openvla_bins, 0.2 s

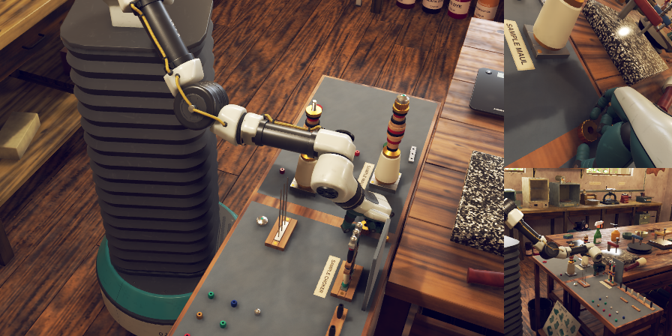R 252 137 1387, -1 74 68, 97 -15 18, 24, tips 17 20 107, 17 74 108, 7 43 74, -10 40 66, -22 39 59. Base. Camera 1895, 1 -74 -67

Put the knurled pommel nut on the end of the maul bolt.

128 129 129 128 128 128 39 128 130 128 128 126 128 128 128 128 128 128 128 128 128 128 128 128 128
